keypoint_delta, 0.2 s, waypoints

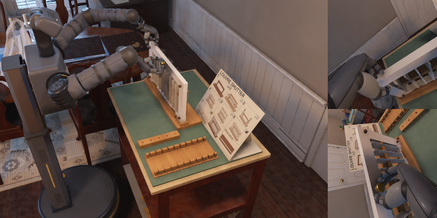R -28 901 1531, 93 3 38, 26 67 -70, 30, tips 15 24 124, 24 69 126, 6 70 126, -10 41 66, -22 39 59. L -79 872 1701, 2 100 1, -92 3 -39, 19, tips 15 -23 124, 15 -70 126, 6 -43 74, -10 -40 66, -21 -39 59. Base. Camera 1191, -1 63 78, 100 1 0

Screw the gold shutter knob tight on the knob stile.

R501502501504507492497493508t500504501i500492499m500493499r500500500l500500500 L503510501490499499498501501t500500500i500499501m500500499r500500500l500500500 B500500500
